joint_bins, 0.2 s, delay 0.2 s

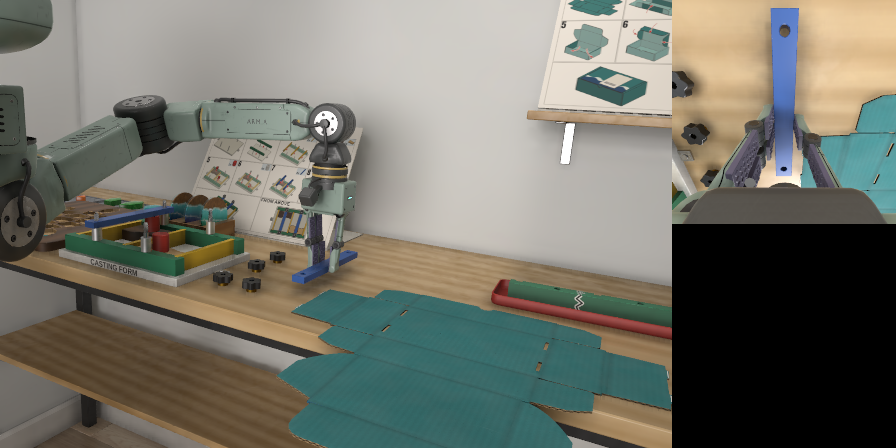R joints -15 108 86 96 -109 -92 -80, 651 -295 890, 0 0 -100, -2 -100 0, 23. Torso joints 577. Base. Camera -207 -740 1173, 87 44 -22, 46 -89 6

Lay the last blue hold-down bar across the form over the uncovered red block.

105 130 113 146 122 122 129 0 128 128 128 128
